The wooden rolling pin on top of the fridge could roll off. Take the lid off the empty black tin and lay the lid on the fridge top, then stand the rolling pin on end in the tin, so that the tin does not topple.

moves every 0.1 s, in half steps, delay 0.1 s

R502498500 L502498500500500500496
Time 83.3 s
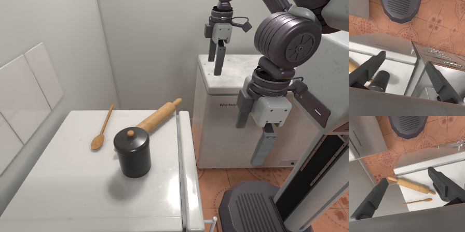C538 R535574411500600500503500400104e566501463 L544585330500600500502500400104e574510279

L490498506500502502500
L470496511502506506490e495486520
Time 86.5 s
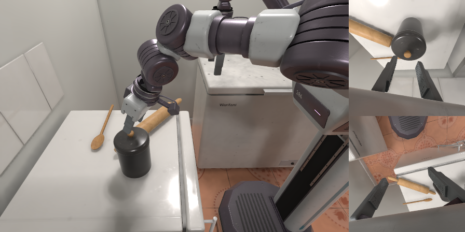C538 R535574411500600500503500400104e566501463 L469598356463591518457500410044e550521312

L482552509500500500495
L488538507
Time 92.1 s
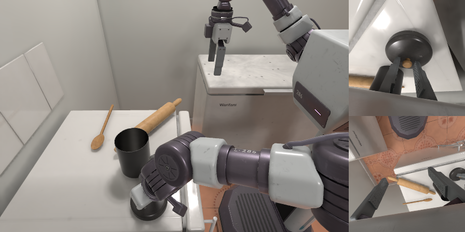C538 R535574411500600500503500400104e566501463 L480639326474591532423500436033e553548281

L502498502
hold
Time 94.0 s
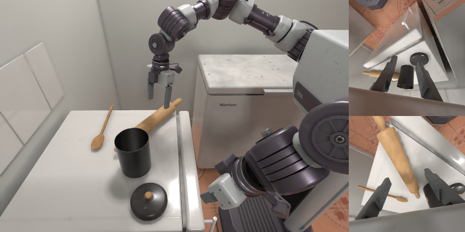C538 R483617413491599488574499433086e544527451 L523608313474591532423500436046e589534253

R482550495498484504500e482546489 L504498502
R494530496498490504500e486538495
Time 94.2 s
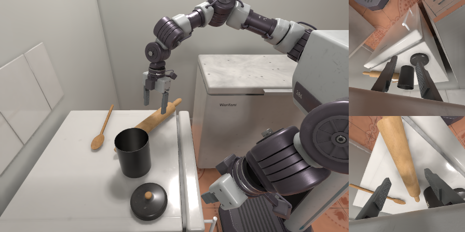C538 R480624412491599487579499439086e541533450 L523609313474591532423500436046e590534252

R500512500
R502504502
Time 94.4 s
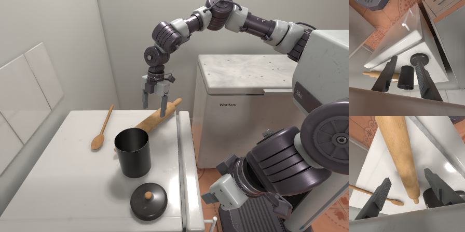C538 R479627412490598486581500441086e540536450 L523609312474591532423500436046e590534252

hold
R502500500500500500500
hold
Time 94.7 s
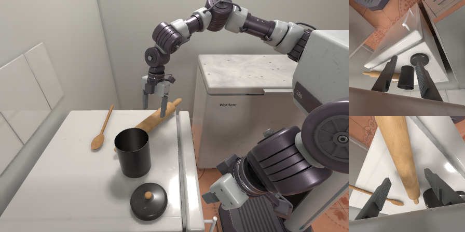C538 R479627412490598486581500441086e540537450 L523608313474591532423500436046e590534252

R504498502
hold
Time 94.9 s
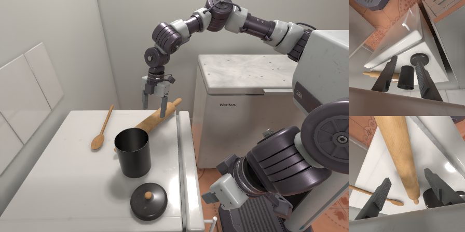C538 R479627412490598486581500441086e540537450 L523609312474591532423501436046e590534252

hold
L502496504
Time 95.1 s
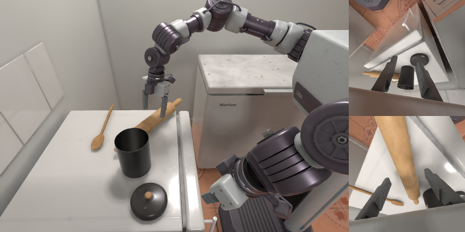C538 R479627412490598486581500441086e540537450 L523609313474591532423501436046e590534252

hold
hold
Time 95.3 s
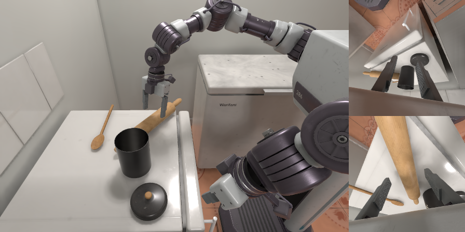C538 R479627412490598486581500441086e540537450 L523608313474591532423500436046e590534252

hold
R500516500500500500497
R498532496500500500495
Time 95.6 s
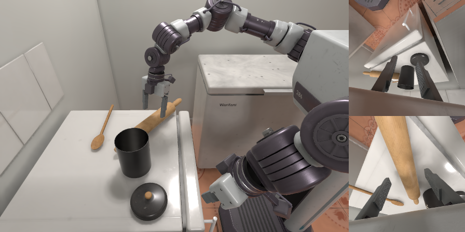C538 R479627412490598486581500441086e540537450 L523608313474591532423500436046e590534253

R498552494
R498556494500500500495
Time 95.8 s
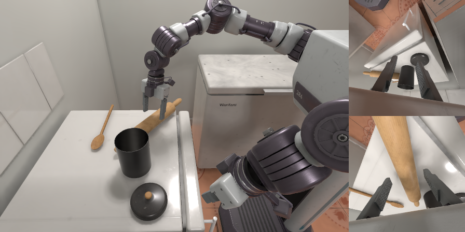C538 R478632411490598486581500441081e539541449 L523608313474591532423500436046e590534253

R498554496
R498542496500500502494
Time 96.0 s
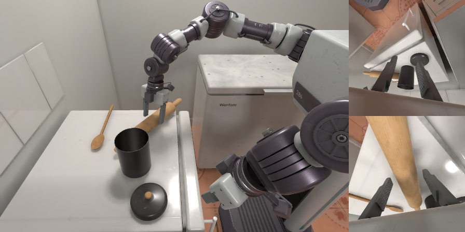C538 R478637410490599486581500441076e538543448 L523608313474591532423500436046e590534253

R500528498 L504498502
R500514500500500500460
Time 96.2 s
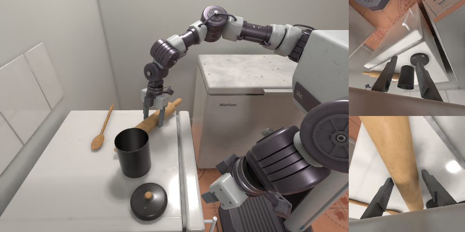C538 R478641410490598486581500441071e537546447 L523608313474591532423500436046e590534253

R502506500500500500460
R502502500500500500460
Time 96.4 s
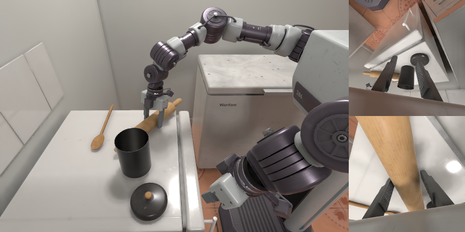C538 R477642410490599486581500441058e537548446 L523608313474591532423500436046e590534252

R504500502500500500460
R502500502500500500490
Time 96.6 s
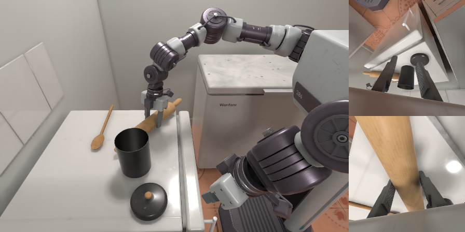C538 R477642409490599486581500441055e537548446 L523608313474591532423500436046e590534252

R502500502500500500490
R502500502500500500490
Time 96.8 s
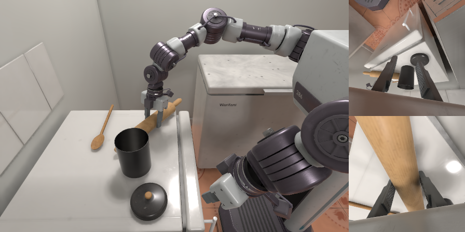C538 R477642409490599486581500441055e537548446 L523608313474591532423500436046e590534252

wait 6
R502484502498500502500
R502466500496500504500
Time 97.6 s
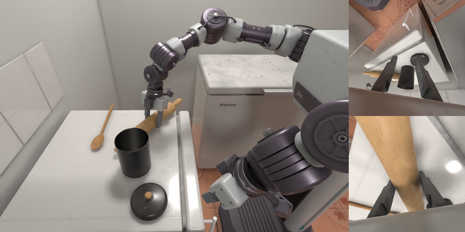C538 R477642410490599486581500441055e537548447 L523608313474591532423501436046e590534253

R500436496494500508500
R500416492492502510500
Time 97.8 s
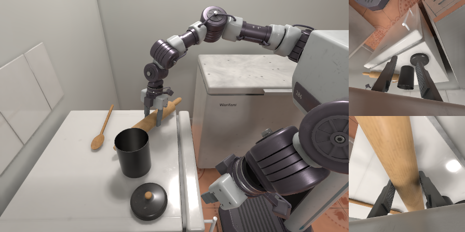C538 R477638409488598484581500441055e538545449 L523609313475591532423501436046e590534252

R501396486488502511500e519446529
R499390482483502513500e523444533
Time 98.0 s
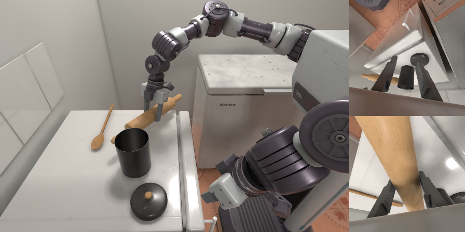C538 R477631408485597482580501441055e539543451 L523608313474591532423501436046e590534252

R495382476481502517500
R493380474479502519500
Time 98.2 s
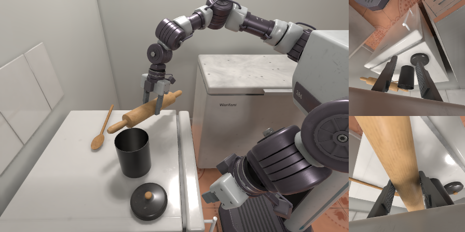C538 R476617405479594475580502440055e543534457 L523608313474591532423501436046e590534252

R493374470477502519500
R493374468475502521500
